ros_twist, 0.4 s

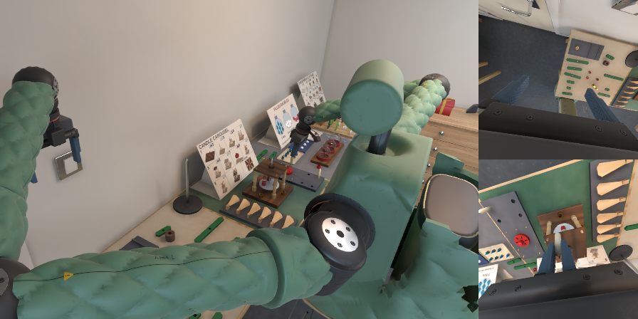R 466 -624 266, 18 0 -98, 1 100 0, 12. L 742 362 574, 0 0 -100, 0 -100 0, 110. Base. Camera -8 764 1051, 42 -75 -50, -85 -52 6

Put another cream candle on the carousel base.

right_twist: {linear: {x: 0.003, y: 0.028, z: -0.073}, angular: {x: -0.01, y: 0.00, z: 0.02}}
right_gripper: {position: 0.000}
left_twist: {linear: {x: -0.001, y: 0.000, z: 0.001}, angular: {x: 0.00, y: 0.00, z: 0.00}}
left_gripper: {position: 0.110}
cmd_vel: {linear: {x: 0.000, y: 0.000}, angular: {z: 0.000}}
